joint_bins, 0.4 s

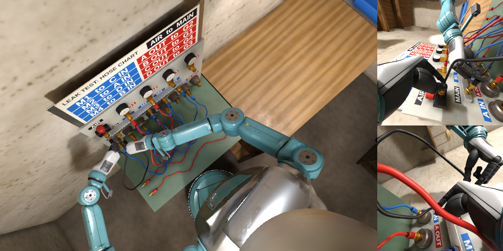R joints 68 -4 -86 65 25 -26 20, 547 202 1029, 51 24 -82, 26 87 41, 0, tips 10 40 124, 17 50 125, 6 46 62. L joints 48 60 -44 93 125 -38 -97, 560 242 1136, 67 -33 -66, -1 89 -45, 0, tips 15 -38 125, 17 -55 126, 7 -45 63. Torso joints 412. Base. Camera 236 106 2104, 19 -16 -97, -64 -77 0

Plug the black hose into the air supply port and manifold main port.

132 126 128 128 132 125 127 0 128 130 127 129 126 127 128 128 128 128 128 128 129 128 128 128 0 128 128 128 128 128 128 128 128 128 128 128 128 128
